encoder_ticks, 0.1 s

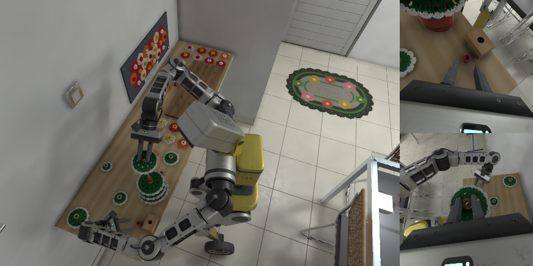R joints 119 27 -84 107 -61 55 2, 357 84 375, 10 70 -71, 99 -13 1, 22. L joints 70 37 -78 52 110 -111 48, 437 258 40, -61 -36 -71, -50 86 0, 37. Torso joints 354. Base. Camera 127 577 1288, 2 -57 -82, -100 -7 3
3398,2355,1096,3261,1354,2676,2066,22,2840,2469,1156,2642,3301,784,2593,37,354,0,0,2048

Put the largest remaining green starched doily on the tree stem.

3396,2355,1095,3262,1352,2675,2066,22,2835,2474,1158,2655,3302,789,2600,37,354,0,0,2048
